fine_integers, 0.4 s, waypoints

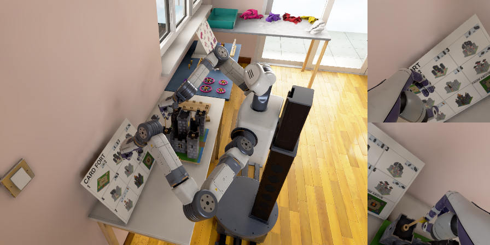R 483 152 257, 7 -1 -100, 99 8 7, 0, tips 15 40 124, 16 52 126, 6 45 64, -10 42 58, -22 41 52. L 466 463 271, 0 0 -100, -98 -19 0, 27, tips 15 -26 124, 24 -68 125, 7 -68 125, -10 -40 66, -22 -39 59. Base. Camera -45 977 1060, 35 -67 -65, -90 -44 -2
48257,15217,25714,20894,22680,628,0,1479,4011,12431,1649,5197,12563,637,4451,6430,-1038,4181,5760,-2177,4105,5221,46602,46292,27146,24217,-19994,-19,2697,1538,-2588,12438,2384,-6809,12486,656,-6761,12550,-968,-4021,6589,-2157,-3884,5946,0,0,0

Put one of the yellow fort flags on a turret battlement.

48262,15207,24162,20893,22610,546,96,1679,4811,12231,1743,4433,12285,638,4459,6430,-1054,4198,5744,-2141,4106,5210,46585,46269,27157,24194,-19963,9,2645,1536,-2611,12388,2381,-6750,12483,656,-6704,12505,-974,-4073,6531,-2098,-3887,5894,2,-6,0
